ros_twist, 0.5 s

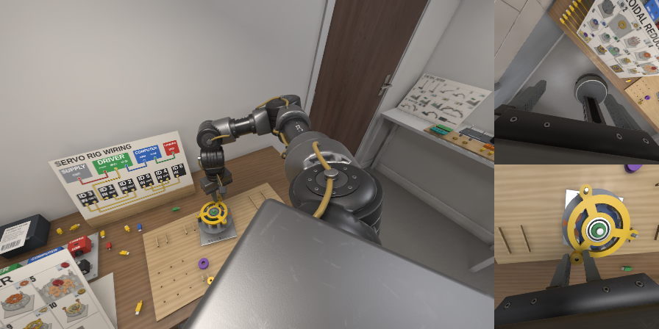R 439 -448 131, 0 0 -100, 40 92 0, 24. L 521 359 445, 0 0 -100, 0 -100 0, 110. Base. Head -60 42. Camera 92 -72 756, 37 -64 -67, -87 -50 0

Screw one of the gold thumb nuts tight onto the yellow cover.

right_twist: {linear: {x: 0.000, y: 0.000, z: 0.000}, angular: {x: 0.00, y: 0.00, z: -0.01}}
right_gripper: {position: 0.039}
left_twist: {linear: {x: 0.000, y: 0.000, z: 0.000}, angular: {x: 0.00, y: 0.00, z: 0.00}}
left_gripper: {position: 0.110}
cmd_vel: {linear: {x: 0.000, y: 0.000}, angular: {z: 0.000}}
head: {pan: 0.00, tilt: 0.00}
